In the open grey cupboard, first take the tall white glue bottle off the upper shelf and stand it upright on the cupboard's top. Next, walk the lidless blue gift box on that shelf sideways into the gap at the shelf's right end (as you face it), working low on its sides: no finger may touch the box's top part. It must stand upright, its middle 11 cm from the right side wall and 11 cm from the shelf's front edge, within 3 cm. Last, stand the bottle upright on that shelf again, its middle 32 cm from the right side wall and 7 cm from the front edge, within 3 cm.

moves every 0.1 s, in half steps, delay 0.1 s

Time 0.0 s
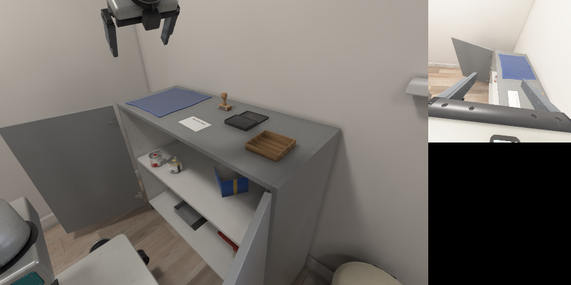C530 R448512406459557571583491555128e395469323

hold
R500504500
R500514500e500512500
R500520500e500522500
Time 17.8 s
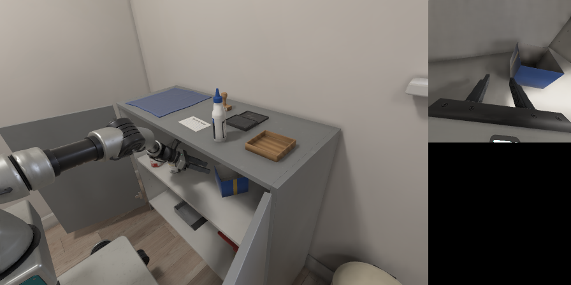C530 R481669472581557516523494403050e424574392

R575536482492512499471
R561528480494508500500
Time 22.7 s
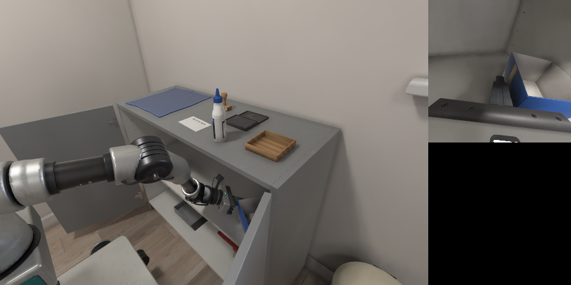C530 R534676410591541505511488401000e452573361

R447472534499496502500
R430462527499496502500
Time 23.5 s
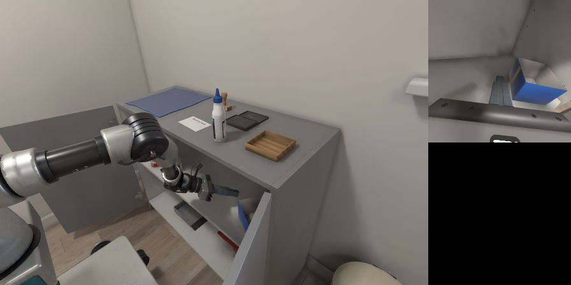C530 R512663418590542509516488402000e451559365

hold
hold
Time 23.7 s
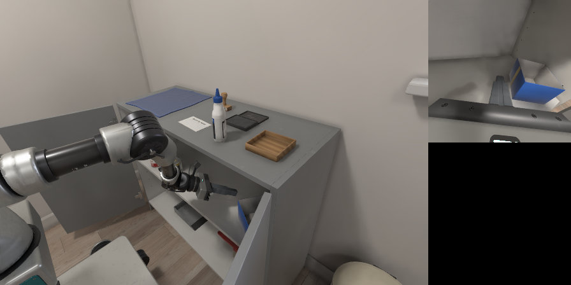C530 R511663418590542510516488402000e451558365

R483484489499498502540
R465468479498498504540
R445444466498496506540
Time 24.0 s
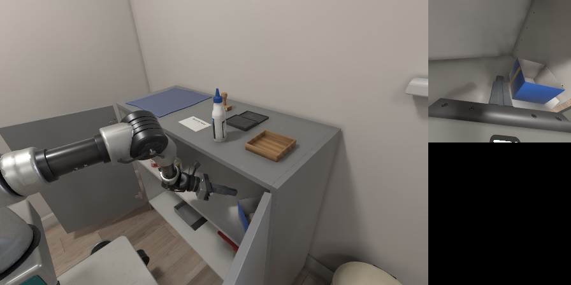C530 R511662418590542510516487402000e451557365

R431432458498494506540
R423418450497494507540
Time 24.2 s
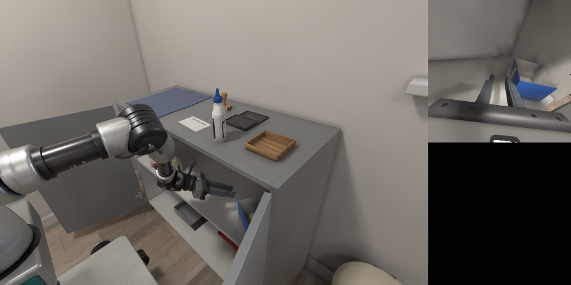C530 R506658416589544511518487402040e452552364

R422410448497494507525
R421404450496494509500
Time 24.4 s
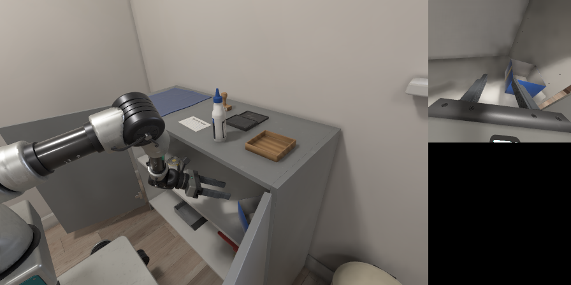C530 R500651411588546512520487403081e452543361

R423402450496494509500
R427398452498494510500
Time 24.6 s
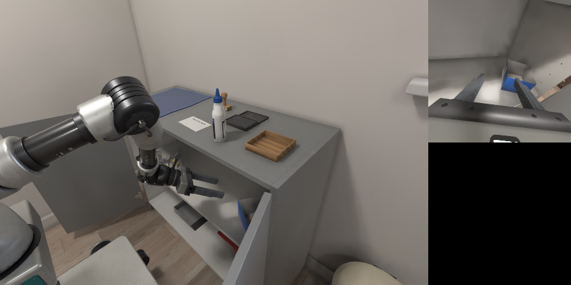C530 R493643407587548514523487403086e451533357

R431396454498496510500
R433392457498496510500
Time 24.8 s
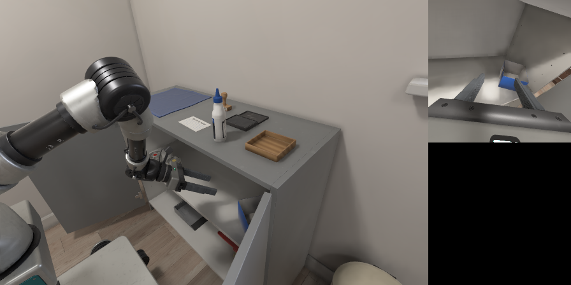C530 R486635403585551515525487404086e449523353

R436390460497496512500
R441384464498498510500e418372431
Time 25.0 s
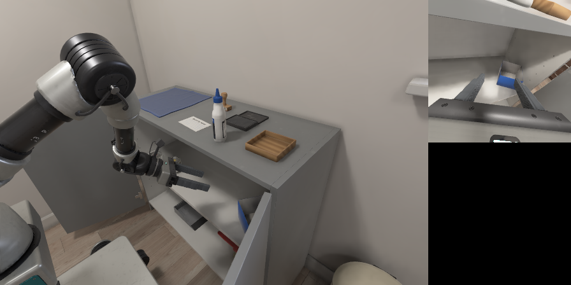C530 R480625399583553516527487404086e445512348

R446382469499500508500
R452378475500500506500
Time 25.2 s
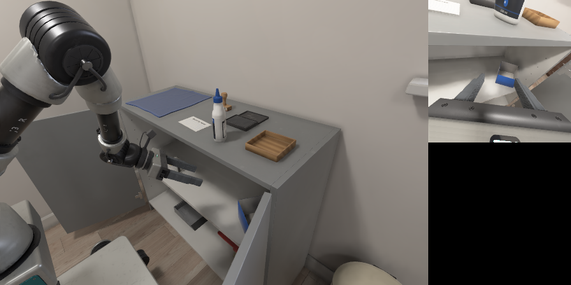C530 R475615396581556517528488405086e438501342

R460374481501500507500
R476370494504502506500
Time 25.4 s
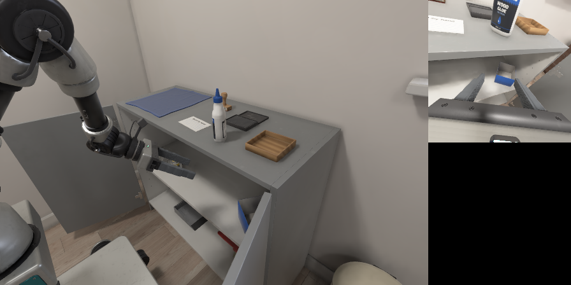C530 R471605393580558517528488405086e429490336

R494370510507502503500
R517372531508504501500
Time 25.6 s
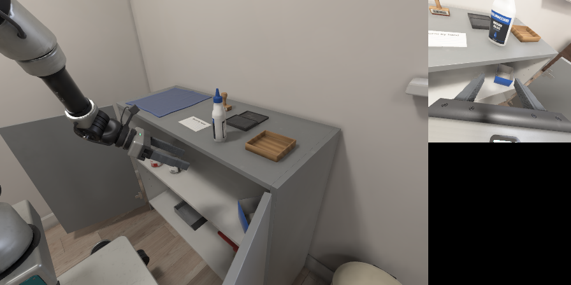C530 R468594392579559517528489405086e414480329

R536380543511504500500
R551396549512504498500
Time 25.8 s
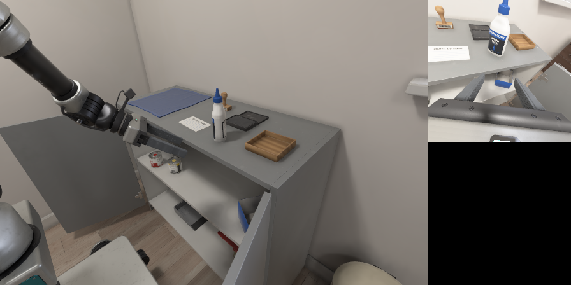C530 R469583394579559518528492404086e399474326

R556412547512504498500
R552434541509502499500e514502493
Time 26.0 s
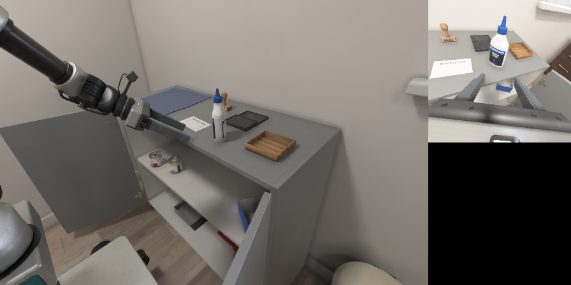C530 R472575397579559518526494404086e392472325

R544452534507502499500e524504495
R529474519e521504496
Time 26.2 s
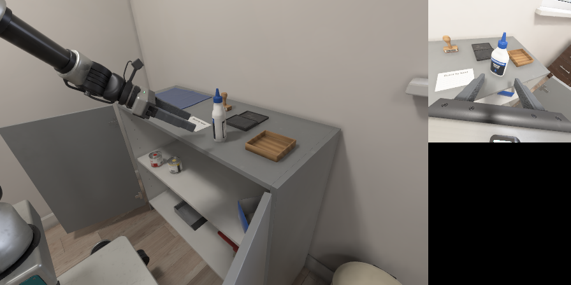C530 R477566402579558519525498403086e392472325

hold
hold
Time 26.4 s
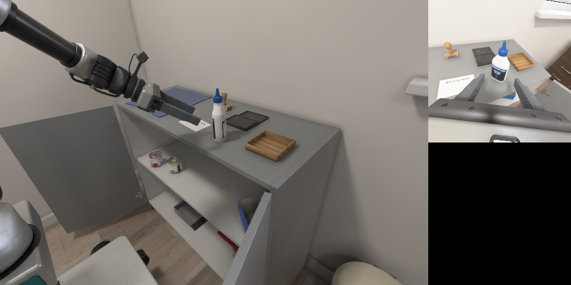C530 R481563404579557520525499403086e394472324

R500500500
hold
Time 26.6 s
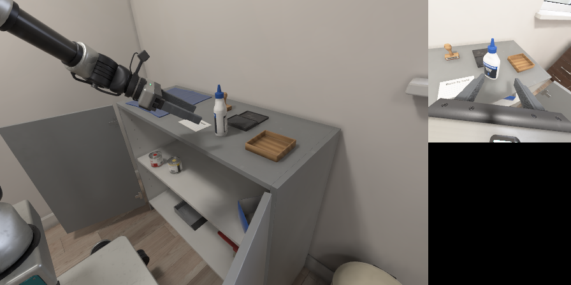C530 R481563404580557520525499403086e395472324

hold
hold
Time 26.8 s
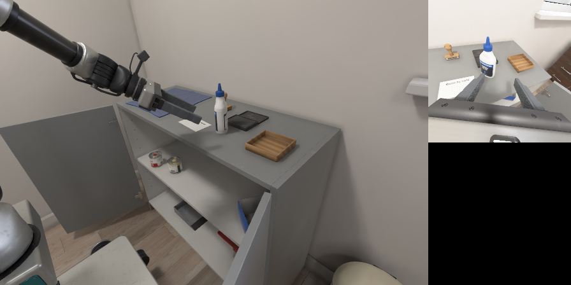C530 R481563405580557520525499403086e395472324

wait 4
R511506520502496501500
R525514543501490503500
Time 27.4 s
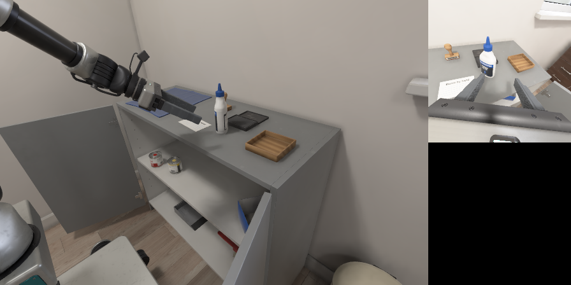C530 R481563405580557520525499403086e395472324

R542526565501486503500
R554530577499484502500
